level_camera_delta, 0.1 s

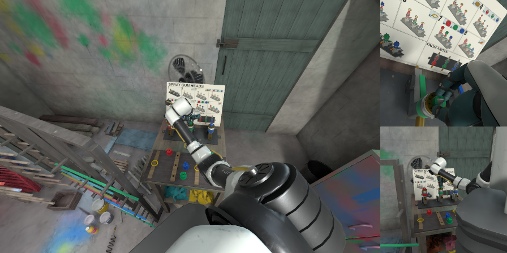R 2 565 595, 0 100 0, 49 0 87, 13, tips 16 33 125, 23 61 126, 8 62 126, -10 43 56, -22 42 51. Base. Head -40 45. Camera 1538, 0 71 70, 100 0 0

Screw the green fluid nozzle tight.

R502499500500511499487t507535483i497482493m497480490r500500500l501499501 B500500500
